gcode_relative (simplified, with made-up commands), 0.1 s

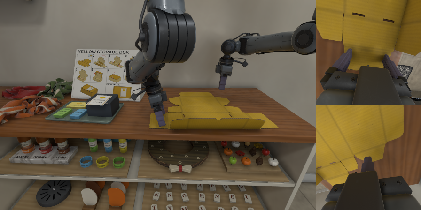R 439 -90 88, 3 1 -100, 99 -12 3, 0. L 216 230 18, 0 -26 -97, -100 -1 0, 93. Base. Camera -456 219 383, 91 4 -41, 4 -100 -1

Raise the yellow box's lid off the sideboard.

T1 G91 G1 X23.0 Y-7.8 Z-12.4 A-0.1 B0.6 C-0.6 S0.3
T2 G91 G1 X0.0 Y0.0 Z0.0 A0.0 B0.0 C0.0 S94.0
